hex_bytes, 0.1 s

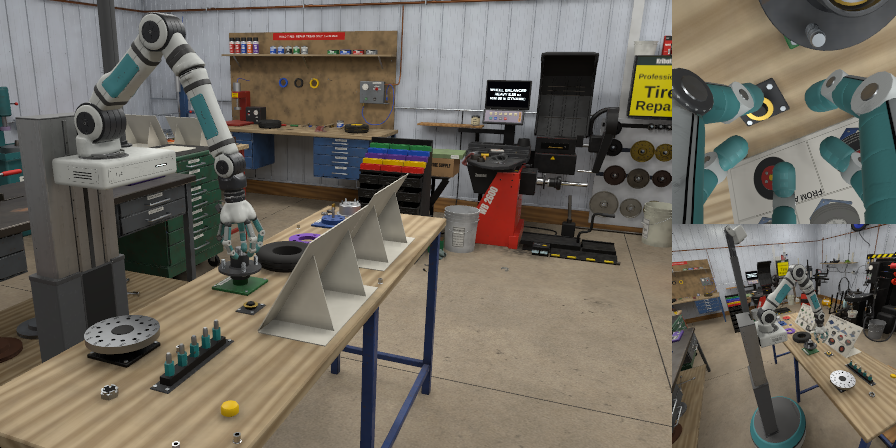R -265 518 1562, 12 99 -3, 97 -12 -20, 55, tips 0 -36 146, 34 -11 146, 21 29 146, -21 28 146, -34 -11 147. Base. Camera 670, 0 27 96, 100 -1 0

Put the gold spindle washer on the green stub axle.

7508338C582E807743A71800800800800800800800800800800800800800800800800800800
